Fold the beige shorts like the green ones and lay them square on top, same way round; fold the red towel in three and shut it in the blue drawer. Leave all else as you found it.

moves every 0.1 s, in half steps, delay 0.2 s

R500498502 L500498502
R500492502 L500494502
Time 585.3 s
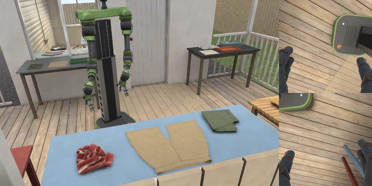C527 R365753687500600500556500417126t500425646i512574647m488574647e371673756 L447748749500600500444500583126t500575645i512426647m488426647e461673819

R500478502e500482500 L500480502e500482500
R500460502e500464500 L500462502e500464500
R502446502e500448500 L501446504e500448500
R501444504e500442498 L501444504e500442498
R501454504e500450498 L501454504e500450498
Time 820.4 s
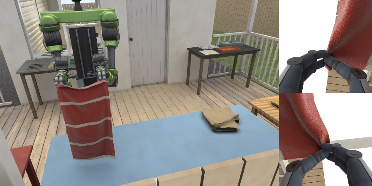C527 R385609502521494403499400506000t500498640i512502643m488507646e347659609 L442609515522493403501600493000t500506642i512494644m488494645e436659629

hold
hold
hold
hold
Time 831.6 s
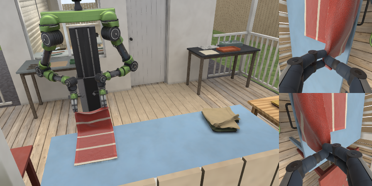C527 R362710601515576436517434426000t500498640i512502643m488506646e284646668 L419710614515575436483566573000t500506642i512494645m488494645e475652697

hold
hold
hold
R499498506 L499498506
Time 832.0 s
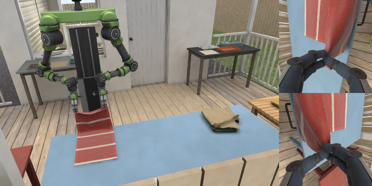C527 R362711601515576436517434426000t500498640i512502643m488506646e284646669 L419710614515575436483566573000t500506642i512494645m488494645e475652697

R497494514 L497496514502500500500
R495490523502500500500 L496492526
R492488533 L494488536504500501500
R490484543504500501500 L492484545504500501500
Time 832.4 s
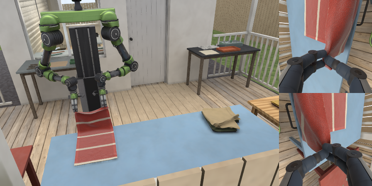C527 R361710602515576436517434426000t500498640i512502643m488506646e283646668 L419710615515576436483566574000t500506642i512494645m488494645e476652697

R490480551 L489482555504500501500
R487478556504500501500 L486480558506500501500
R486478558504500501500 L486478560
R485480554506500501500 L489480557506500501500
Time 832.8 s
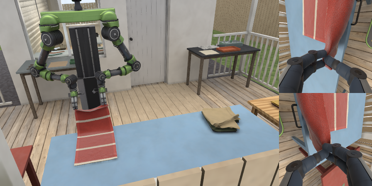C527 R360708607514576437518435426000t500498640i512502643m488506646e276643662 L417708621515577437483564575000t500506642i512494645m488494645e482650693

R487484548 L490482551
R491486539 L492486541504500501500
R493490529 L493488531
R495492519502500500500 L497494522
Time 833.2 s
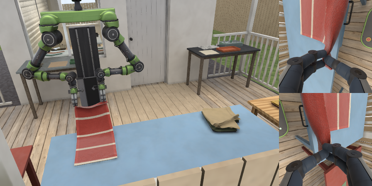C527 R358705616514578439518437424000t500498640i512502643m488506646e269640645 L415705631514578439482562576000t500506642i512494645m488494645e490648684

hold
hold
hold
L500498502
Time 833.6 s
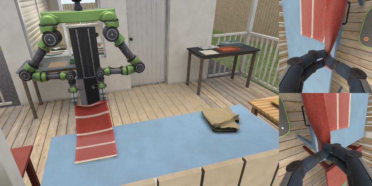C527 R357704619514579440518438424000t500498640i512502643m488506645e267639635 L415704634514579440482562577000t500506642i512494645m488494645e492648679

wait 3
L500500500
R502502499 L500502498
R504504493 L502504492
R506510485502500500500 L504510482502500500500
